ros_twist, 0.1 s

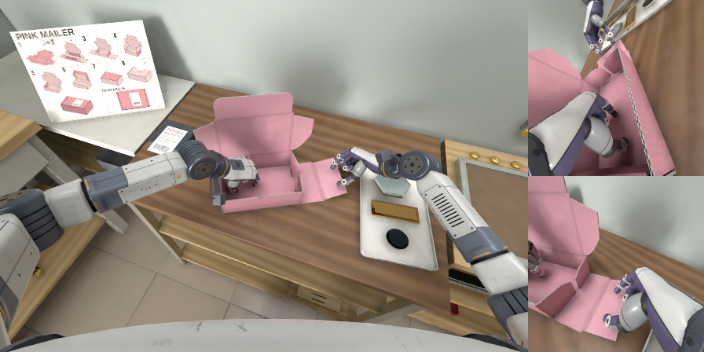R 562 -222 49, -7 58 -81, 99 17 3, 29, tips 15 16 125, 15 76 125, 6 44 74, -10 40 66, -21 39 60. L 537 57 18, 14 3 -99, -37 93 -2, 28, tips 15 -17 124, 15 -76 126, 6 -44 75, -10 -41 65, -22 -39 60. Base. Head 0 55. Camera 120 0 657, 58 0 -81, 0 -100 0

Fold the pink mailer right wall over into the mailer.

right_twist: {linear: {x: 0.023, y: -0.091, z: 0.000}, angular: {x: -0.03, y: 0.08, z: -0.01}}
right_gripper: {position: 0.016}
right_thumb: {thumb_x: -0.011, thumb_y: -0.086, thumb_z: 0.020}
right_index: {index_x: -0.020, index_y: 0.104, index_z: 0.018}
right_middle: {middle_x: 0.000, middle_y: -0.010, middle_z: 0.020}
right_ring: {ring_x: -0.010, ring_y: 0.000, ring_z: 0.020}
right_little: {little_x: -0.010, little_y: 0.000, little_z: 0.021}
left_twist: {linear: {x: 0.000, y: 0.000, z: 0.000}, angular: {x: 0.00, y: 0.00, z: 0.00}}
left_gripper: {position: 0.025}
left_thumb: {thumb_x: 0.000, thumb_y: 0.000, thumb_z: 0.000}
left_index: {index_x: 0.000, index_y: 0.000, index_z: 0.000}
left_middle: {middle_x: 0.000, middle_y: 0.000, middle_z: 0.000}
left_ring: {ring_x: 0.000, ring_y: 0.000, ring_z: 0.000}
left_little: {little_x: 0.000, little_y: 0.000, little_z: 0.000}
cmd_vel: {linear: {x: 0.000, y: 0.000}, angular: {z: 0.00}}
head: {pan: 0.00, tilt: 0.00}
